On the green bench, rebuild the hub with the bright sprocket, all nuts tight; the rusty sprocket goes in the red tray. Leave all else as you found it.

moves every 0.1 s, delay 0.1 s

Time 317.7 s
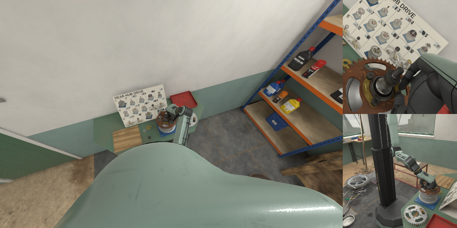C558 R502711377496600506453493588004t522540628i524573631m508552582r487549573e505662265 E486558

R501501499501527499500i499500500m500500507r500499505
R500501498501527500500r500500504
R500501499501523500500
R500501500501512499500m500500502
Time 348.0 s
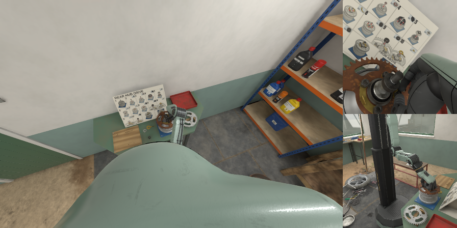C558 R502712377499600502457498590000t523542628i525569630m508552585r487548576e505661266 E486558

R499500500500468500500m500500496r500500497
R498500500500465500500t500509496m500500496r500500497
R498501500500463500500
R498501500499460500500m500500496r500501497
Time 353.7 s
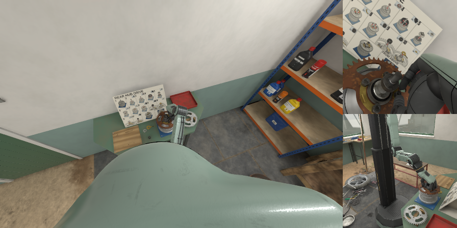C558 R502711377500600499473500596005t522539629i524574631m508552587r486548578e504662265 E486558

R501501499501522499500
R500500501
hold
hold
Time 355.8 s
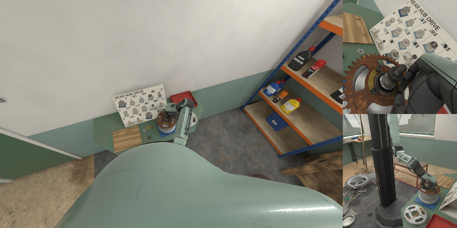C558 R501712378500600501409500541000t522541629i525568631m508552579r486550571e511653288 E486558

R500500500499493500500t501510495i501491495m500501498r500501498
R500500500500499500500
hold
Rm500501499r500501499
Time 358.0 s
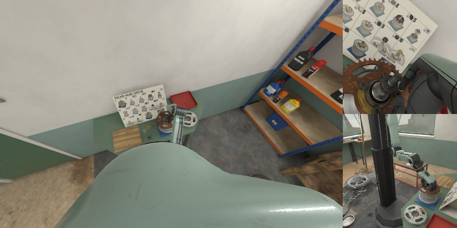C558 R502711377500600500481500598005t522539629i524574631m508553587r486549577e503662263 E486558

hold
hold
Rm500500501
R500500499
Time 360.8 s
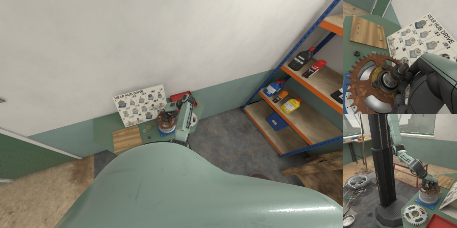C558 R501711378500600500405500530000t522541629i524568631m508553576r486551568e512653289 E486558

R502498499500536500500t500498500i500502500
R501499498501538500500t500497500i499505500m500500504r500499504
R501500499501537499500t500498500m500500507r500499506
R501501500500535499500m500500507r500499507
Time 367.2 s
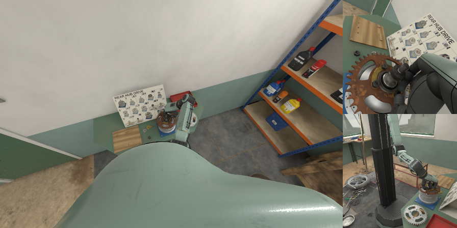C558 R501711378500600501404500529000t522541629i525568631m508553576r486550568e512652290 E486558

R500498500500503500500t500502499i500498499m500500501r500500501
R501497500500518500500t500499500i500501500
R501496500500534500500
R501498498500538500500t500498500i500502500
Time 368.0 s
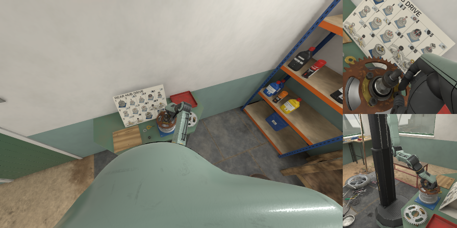C558 R502711378500600499449500586005t522538629i524573631m508552582r486549573e505661269 E486558

R501502499501529500500m500500506
R500502499501528500500r500500503
R500502499501519499500
R500500500501507499500m500500501
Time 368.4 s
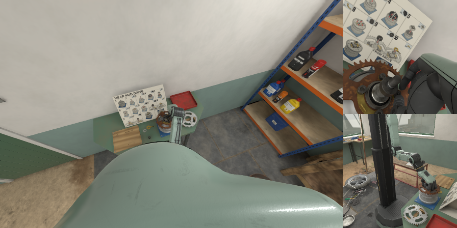C558 R502711378500600500490500599004t522539629i524574631m508552589r486548579e502662262 E486558

hold
R500500500500500500500
hold
R500500500i500498500
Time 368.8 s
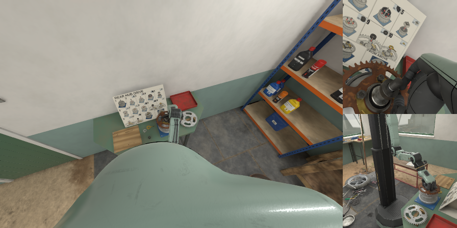C558 R502711377500600501493499600004t522539629i524574631m508552589r486548579e502662262 E486558

Rt500504500i501495500
R500500500499499500500i501494500
R500500500499498500500t500501500i501494500
R500500501500498500500t500499500i500497500
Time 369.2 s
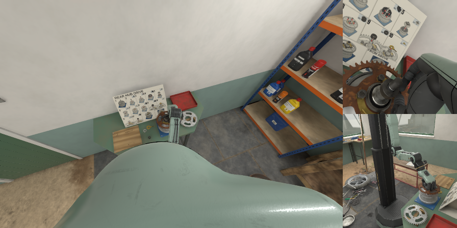C558 R502711377500600500491500600000t522541629i525569632m508552589r486548579e502662263 E486558

R500501500500494500500t500503498i500497498
R500501500500488500500t501507496i501495496m500500497r500500497
R500501500500480500500t501510495i502492495m500500496r500500496
R499500501500474500500
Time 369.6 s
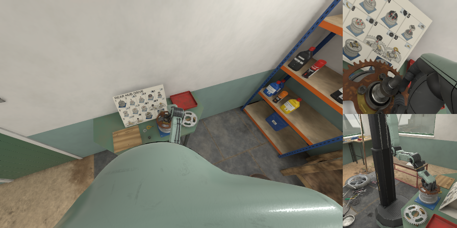C558 R502711378500600500473500596000t523541628i525568631m508552587r486548577e504662265 E486558

R499500501500471500500i502491495m500500496r500500497
R499500501500469500500m500500496r500500497
R498500500500466500500m500500496r500500497
R498500500499464500500m500500496r500501497
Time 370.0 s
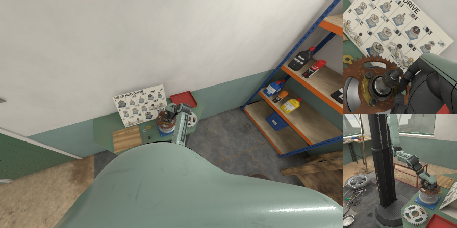C558 R502711378501600501431500573000t523541629i526568631m508552582r486548573e508659275 E486558

R498501500499462500500m500500496r500501497
R498500500500461500500
R499500500500474501500t501509496m500501497r500501497
hold
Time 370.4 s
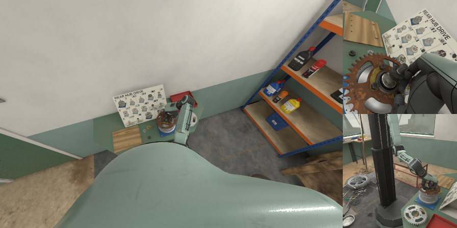C558 R501711378500600500404499530000t523541628i526568631m508552577r486550570e512652290 E486558

R500500500500499500500
Rm500501499r500502499
Rt501507497i501492496r500501499
R500499500t500503499i500497499
R500498500500502500500t500499500i500501500m500499501r500499501
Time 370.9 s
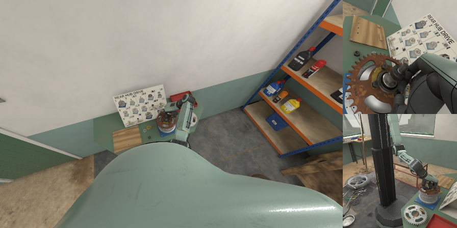C558 R501711378500600500404499529001t523541629i526568631m508554576r486552567e512652291 E486558

R501497500500516500500
R502497500500533499500t500499500i500502500
R502498498500539499500t500498500i500503500m500500501r500499501
R501499498501537500500t500498500i499504500m500499506r500498505
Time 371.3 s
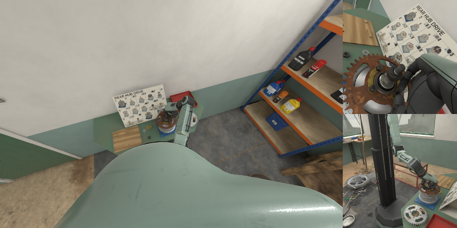C558 R502710378500600500418501558002t523540629i526570631m508553577r486551568e509657279 E486558

R500500499501536500500t500499500m500499508r500499506
R501502500500534500500i499502500m500499508r500499507
R501502500501531500500m499500506r500500506
R501502499501529499500m499501504
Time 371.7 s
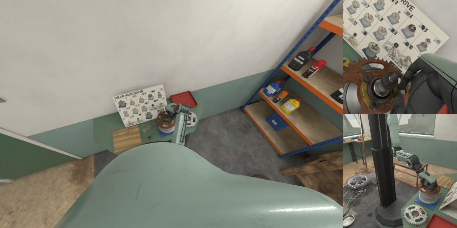C558 R502711378500600499459500591005t522539629i525573631m508552585r486549576e504661267 E486558

R500502499501529499500m500501503r500500503
R500502499501520500500
R500501500500508500500
hold
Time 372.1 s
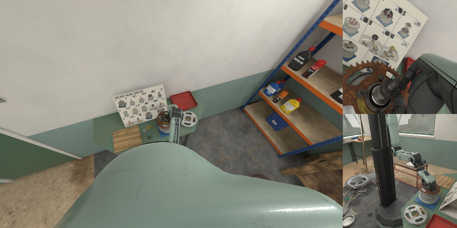C558 R503711377500600500492500600005t522539629i524574631m508553589r486549580e502662262 E486558

hold
Ri500499499
R500500500500499500500t500504500i500495499
R500500500500498500500t500505500i500495500
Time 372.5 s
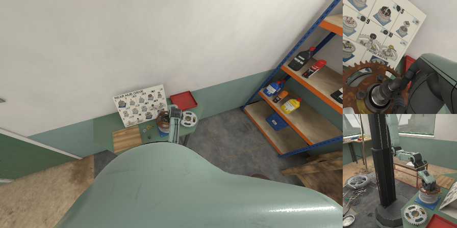C558 R502712377500600500492500600005t522539629i524573631m508553589r486549580e502662262 E486558

R500500500500497500500t500501500i500495500
R500500501500492500500t500499500i501495500
R500500501500487500500t500501499i500498499
R499500500500479500500t500504498i500498498m500500498r500500498
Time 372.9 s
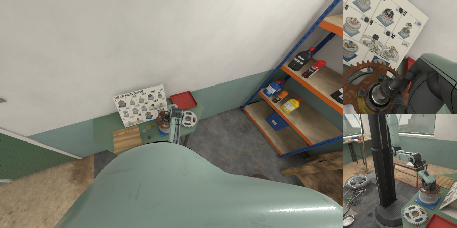C558 R502711378500600500483500599001t522540629i525568631m508553589r486549580e503662264 E486558

R499500500500473500500m500500496r500500496
R499500501500471500500t501505498i501496498
R499500501500468500500t500505498i501495498m500500496r500500497
R499500501500466500500t500506498i501494498m500500496r500501497
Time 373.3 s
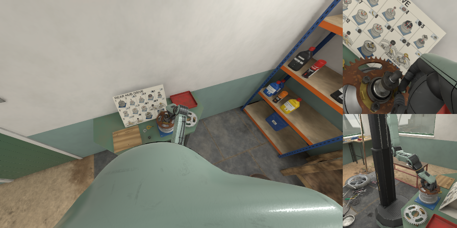C558 R502711378500600500445500584000t522541628i524569631m508553585r486549576e507660273 E486558

R498501501500464500500i501494497m500500496r500501497
R498501501499461500500t501507497i501493497m500500497r500501497
R499500500499463500500
R499500500500477501500t501509496i501492496m500501497r500501497
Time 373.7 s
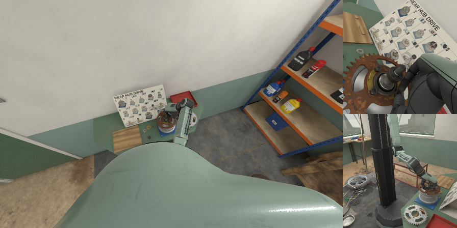C558 R501711378500600501409500541000t522541629i524568631m508553581r486550572e511653289 E486558

hold
Rt501510496i502491496m500501497r500501497
hold
Rt500507497i501493497
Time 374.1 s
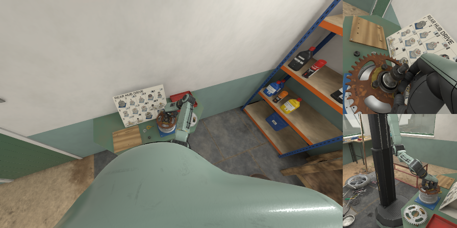C558 R501711378499600501404499529001t523541629i525568631m508554577r486551569e512652291 E486558

R500500500t500502499i500498499m500500501r500500501
R500498500500504499500t500499500i499501500
R501497500500520499500
R502498500500535500500t501498500i500502500
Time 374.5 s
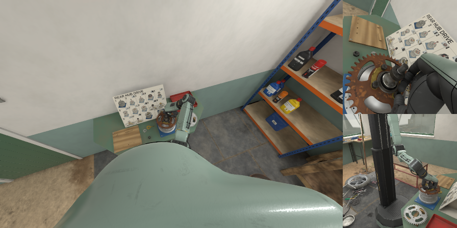C558 R501711378500600501406500535001t522541629i524568631m508554578r486551569e511654286 E486558

R502499498500538500500t500497500i499505500m500499504r500499503
R501499498500537500500i500505499m500499506r500498506
R501501499501536500500t500500499i500503499m500499508r500499506
R501502500501533500500m500500506r500499506
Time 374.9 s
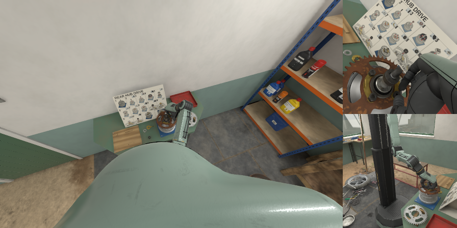C558 R502710378500600500440500580006t523538629i524573631m508553583r486549574e506660272 E486558

R500502500501530500500t500501500m500500505r500499504
R501502499500530499500r500499503
R501502499500528499500
R500501499501517500500
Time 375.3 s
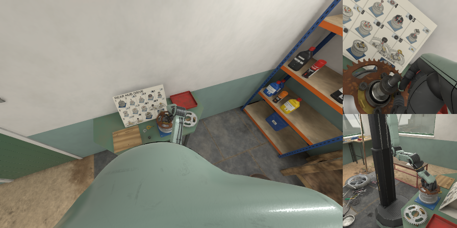C558 R502711377500600499482501598005t523539629i524574630m508553589r486548579e503662263 E486558

R499500500501506500500
hold
hold
Rt500501500i500499500
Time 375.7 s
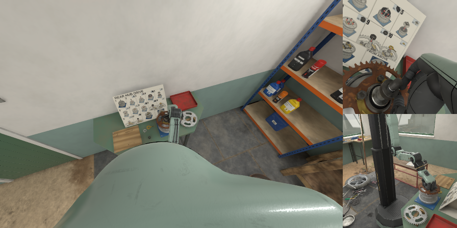C558 R502711377500600500493500600005t523539629i524574630m508553589r486548579e502662262 E486558

R500500500500499499500t499505500i500495500
R500500500500498500500
R500500500500497500500t500499500i501495500
R500501501500492500500i501495500
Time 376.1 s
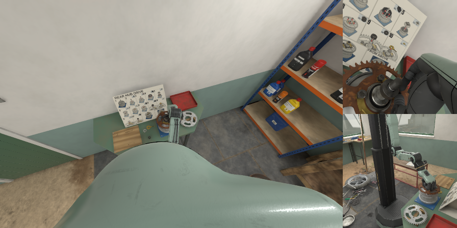C558 R502711377500600500491500600000t522542629i524569631m508553589r486548579e502662262 E486558

R500501501500486500500t500501499i500499499
R500500500499479500500t500505498i500497498m500500498r500500498
R499500500499474500500t500506498m500500496r500500496
R499500501500471500500t501506498i501495498
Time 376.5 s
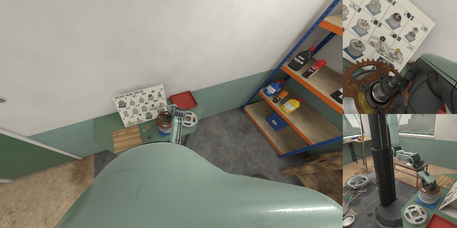C558 R502711377501600500466500594001t522541629i524568631m508553588r486548578e504661267 E486558

R499500501500468501500t501507497m500500496r500500496
R499501501500465501500i501494497m500500496r500500497
R498501501500464500500t501508497i501493497m500500496r500501497
R498501501500461500500t501509496i501493496m500500496r500501497
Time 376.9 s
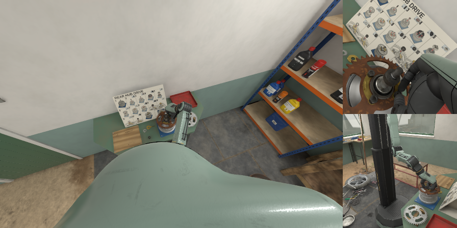C558 R502711378500600501425499566000t522541629i524569631m508553582r486548573e509657280 E486558

R498501501499463500500
R499500500499478500500t501510496i502491496m500500497r500501497
R499500500500493500500
Rt501510495m500501497r500501498
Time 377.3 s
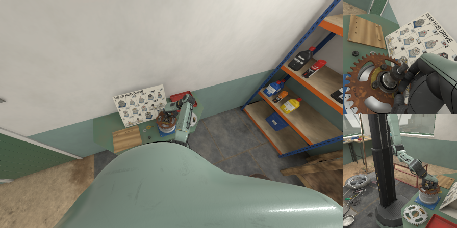C558 R501711378500600500404499529000t522541629i525568631m508553578r486550570e512652290 E486558

R500501500
R500501500r500501498
Rt501507497i501494497r500501499
R500500500t500502499i500498499r500500501
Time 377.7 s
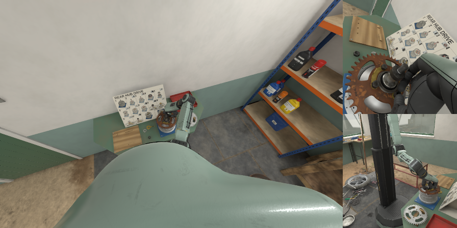C558 R501711378499600501404499529001t522541629i525568631m508554576r486551568e512652290 E486558

R500498500500504500500t500499500i500501500m500500501
R501497500500519500500r500499501
R502497500500534499500t500498500i500502500
R501499498500538499500t500497500i499504500m500499504r500499503
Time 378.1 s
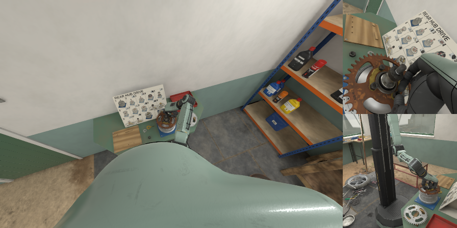C558 R502710378500600500412500547002t522540629i525569631m508554577r486551569e510656282 E486558

R501500498501537500500i499505500m500499507r500499506
R501501499501536500500t500500499i499503500m500500507r500499507
R501501500500534500500m499500507r500499506
R501502500500531500500m499500505r500499505
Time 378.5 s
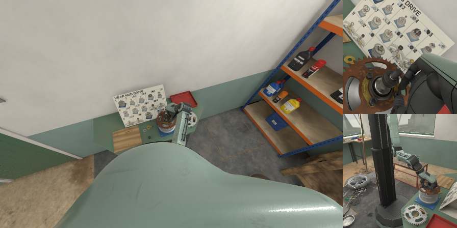C558 R502710378500600500450500587006t522538629i524573631m508553584r486549576e505661269 E486558

R501502499501530499500
R500502499501528499500m500500502
R500501499501518500500
hold
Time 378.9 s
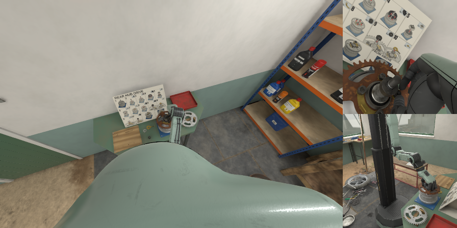C558 R502711377500600500490500600005t522539628i524574631m508553589r487548579e502662262 E486558

R500501500m500500501
hold
Rt500501500i500498499
Rt500504500i500495499
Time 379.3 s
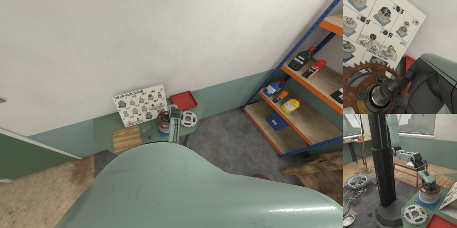C558 R502711377500600500493500600005t522539628i524573631m508552589r487548579e502662262 E486558

R500500500500499500500t500504500
R500500500500498500500t500504500i500495500
R500500501500497500500t500498500i500496500
R500500501500493500500t500500499i500499499
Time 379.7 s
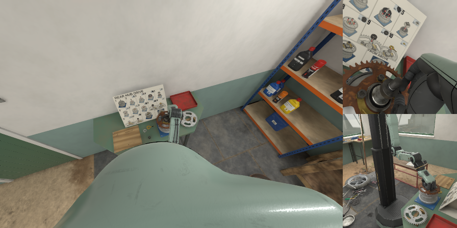C558 R502711377500600501491499600000t522542629i524569631m508552589r487548579e502662262 E486558

R500501501500487500500t501504497i501497497m500500497r500500498
R499500500500480500500t501508496i501494496m500500496r500500496
R499499501500474500500t501509496i501493496
R499499501500470500500i502492496m500500496r500500496
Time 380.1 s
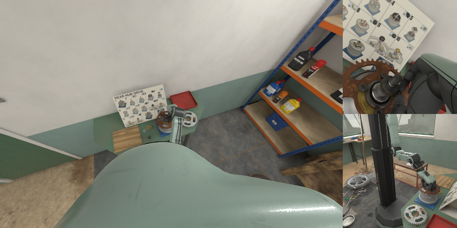C558 R502711378500600501467499594000t522541628i524569630m508553586r487548577e504661267 E486558

R499498501500478500500m500500496r500500497
R499498501500490500500m500500496r500500497
R500497500t501509496m500500496r500501497
R500497500
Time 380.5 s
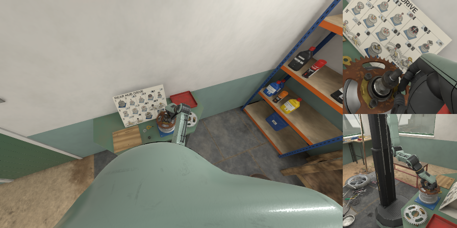C558 R502711378500600501443499582000t522541628i525568630m508553582r487548573e506660271 E486558

R500498500m500500496r500501497
hold
Rm500501497r500501497
hold
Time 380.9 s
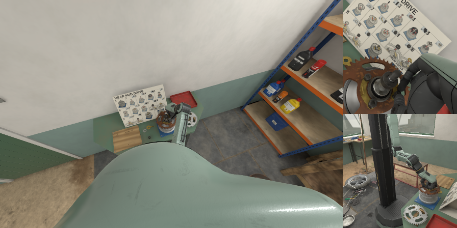C558 R502710378500600501443499582000t522541628i525568630m508553577r486550569e506660271 E486558

hold
Rr500502499
R500499500
R500497500
R500495500
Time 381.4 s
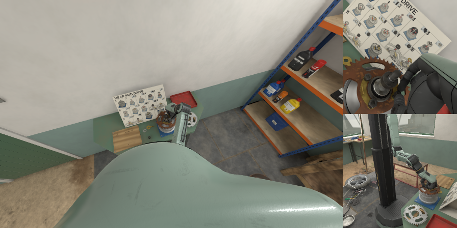C558 R502710378500600501444500583001t522541628i525568630m508554576r486552567e506660271 E486558

R500491500
R499486501
R498478505
R496472507499501500500
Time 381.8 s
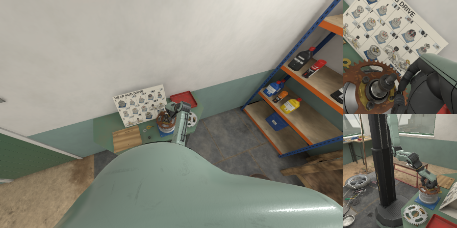C558 R502705378500600501443499582001t522541628i525568630m508554576r486552567e506660273 E486558

R493469508
R489471506
R485477502
R481485498500501501500
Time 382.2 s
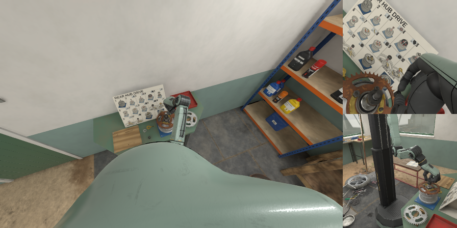C558 R498692381500600500444500583001t522541628i525568630m508554576r486552567e506658277 E486558

R474494492500502501500
R467502487500502500500
R462511481500502499500
R459519477500502500500
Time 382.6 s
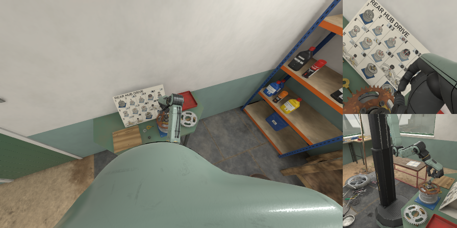C558 R485690377500600500447500585001t522541628i525568630m508554576r486552567e501660271 E486558

R460526475500502500500
R463530474500502500500
R467535473
R470538474501502501500
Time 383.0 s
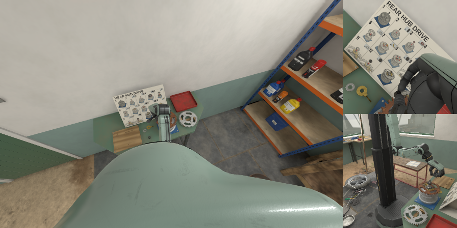C558 R468702366501600500449501586001t522541628i525568630m508554576r486552567e499663257 E486558

R474541475
R477543476500502500500
R479543477
R481541479500501501500
